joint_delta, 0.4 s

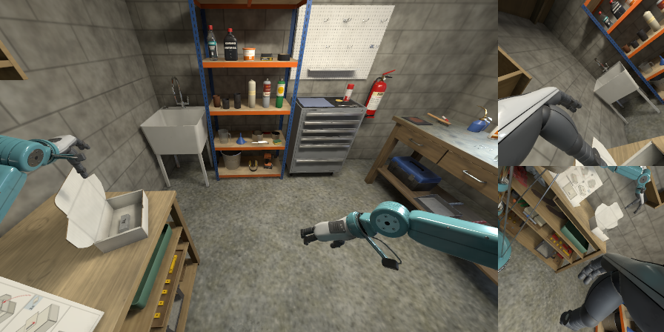R joints 79 51 -103 104 95 -35 -51, 429 -151 152, 21 0 -98, -1 100 0, 67, tips 16 6 124, 21 87 125, 4 88 125. L joints 2 58 30 101 30 -65 29, 451 651 352, 34 25 -91, -72 -55 -42, 96, tips 15 12 123, 21 -103 125, 4 -106 126. Torso joints 453. Base. Head 11 37. Camera 113 17 673, 78 16 -61, 20 -98 0

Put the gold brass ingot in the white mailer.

R502501498506493501508500t500500500i500500500m500500500 L495498507501502501497500t500500500i500497499m500500500 B486509527 E500501
